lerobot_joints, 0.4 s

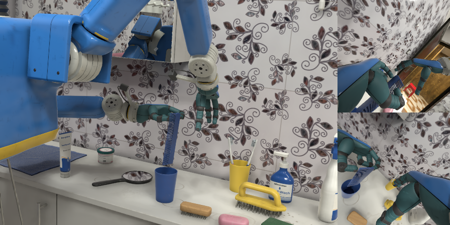R joints -6 145 -31 127 37 1 96, 430 -436 281, 0 0 -100, 100 0 0, 96, tips 15 -12 123, 21 106 124, 4 106 125. L joints 53 6 -64 81 89 -11 46, 436 -338 277, -50 -86 -11, -87 50 -1, 22, tips 17 -21 107, 17 -71 108, 6 -45 62. Torso joints 711. Camera -741 -814 563, 90 38 -20, 40 -91 6
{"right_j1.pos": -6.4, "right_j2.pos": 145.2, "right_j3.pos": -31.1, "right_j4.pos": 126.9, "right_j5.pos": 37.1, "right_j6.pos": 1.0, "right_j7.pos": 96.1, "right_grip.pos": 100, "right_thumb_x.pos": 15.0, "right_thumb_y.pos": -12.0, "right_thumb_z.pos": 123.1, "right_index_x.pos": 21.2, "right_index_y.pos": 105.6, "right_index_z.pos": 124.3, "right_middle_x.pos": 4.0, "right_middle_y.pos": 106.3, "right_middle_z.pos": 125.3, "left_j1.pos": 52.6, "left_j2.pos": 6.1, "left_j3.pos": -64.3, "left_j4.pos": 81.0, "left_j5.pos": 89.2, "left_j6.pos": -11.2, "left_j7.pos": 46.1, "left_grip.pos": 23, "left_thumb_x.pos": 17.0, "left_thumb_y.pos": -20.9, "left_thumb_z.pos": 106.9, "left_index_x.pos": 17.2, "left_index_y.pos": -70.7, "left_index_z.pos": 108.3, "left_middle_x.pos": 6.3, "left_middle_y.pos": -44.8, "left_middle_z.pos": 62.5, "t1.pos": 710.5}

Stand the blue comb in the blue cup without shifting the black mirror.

{"right_j1.pos": -6.4, "right_j2.pos": 145.4, "right_j3.pos": -31.1, "right_j4.pos": 126.9, "right_j5.pos": 37.2, "right_j6.pos": 1.2, "right_j7.pos": 96.2, "right_grip.pos": 100, "right_thumb_x.pos": 15.0, "right_thumb_y.pos": -12.0, "right_thumb_z.pos": 123.1, "right_index_x.pos": 21.2, "right_index_y.pos": 105.6, "right_index_z.pos": 124.3, "right_middle_x.pos": 4.0, "right_middle_y.pos": 106.3, "right_middle_z.pos": 125.3, "left_j1.pos": 50.9, "left_j2.pos": 5.6, "left_j3.pos": -62.8, "left_j4.pos": 80.1, "left_j5.pos": 97.9, "left_j6.pos": -12.1, "left_j7.pos": 36.7, "left_grip.pos": 7, "left_thumb_x.pos": 17.0, "left_thumb_y.pos": -28.7, "left_thumb_z.pos": 104.0, "left_index_x.pos": 17.9, "left_index_y.pos": -60.7, "left_index_z.pos": 104.6, "left_middle_x.pos": 6.3, "left_middle_y.pos": -44.8, "left_middle_z.pos": 62.4, "t1.pos": 709.9}
